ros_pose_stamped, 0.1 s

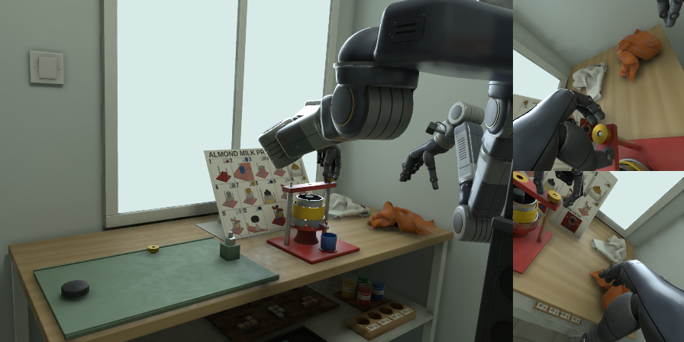R 415 -348 222, 0 0 -100, 100 1 0, 96, tips 15 -12 123, 21 106 124, 4 106 125, -13 107 122, -28 104 102. L 595 -154 209, 0 0 -100, -52 85 0, 45, tips 16 -17 124, 24 -77 126, 6 -77 126, -10 -40 65, -21 -39 59. Base. Camera -409 696 452, 85 -49 -18, -49 -87 6
right_pose: {position: {x: 0.4154, y: -0.3483, z: 0.2219}, orientation: {x: -0.704, y: -0.710, z: 0.000, w: 0.002}}
right_gripper: {position: 0.0960}
right_thumb: {thumb_x: 0.0150, thumb_y: -0.0120, thumb_z: 0.1231}
right_index: {index_x: 0.0211, index_y: 0.1056, index_z: 0.1242}
right_middle: {middle_x: 0.0039, middle_y: 0.1063, middle_z: 0.1253}
right_ring: {ring_x: -0.0125, ring_y: 0.1067, ring_z: 0.1216}
right_little: {little_x: -0.0282, little_y: 0.1044, little_z: 0.1022}
left_pose: {position: {x: 0.5950, y: -0.1536, z: 0.2091}, orientation: {x: 0.272, y: -0.962, z: 0.001, w: 0.001}}
left_gripper: {position: 0.0445}
left_thumb: {thumb_x: 0.0155, thumb_y: -0.0170, thumb_z: 0.1240}
left_index: {index_x: 0.0243, index_y: -0.0766, index_z: 0.1257}
left_middle: {middle_x: 0.0061, middle_y: -0.0766, middle_z: 0.1256}
left_ring: {ring_x: -0.0096, ring_y: -0.0398, ring_z: 0.0648}
left_little: {little_x: -0.0211, little_y: -0.0390, little_z: 0.0591}
base: {forward: 0.0000, left: 0.0000, turn_left: 0.000}

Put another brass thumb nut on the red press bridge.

right_pose: {position: {x: 0.4155, y: -0.3481, z: 0.2219}, orientation: {x: -0.704, y: -0.710, z: 0.000, w: 0.002}}
left_pose: {position: {x: 0.5957, y: -0.1538, z: 0.2104}, orientation: {x: 0.273, y: -0.962, z: 0.001, w: 0.001}}
left_gripper: {position: 0.0443}
left_thumb: {thumb_x: 0.0154, thumb_y: -0.0172, thumb_z: 0.1240}
left_middle: {middle_x: 0.0061, middle_y: -0.0765, middle_z: 0.1257}
left_ring: {ring_x: -0.0096, ring_y: -0.0398, ring_z: 0.0656}
left_little: {little_x: -0.0210, little_y: -0.0390, little_z: 0.0595}
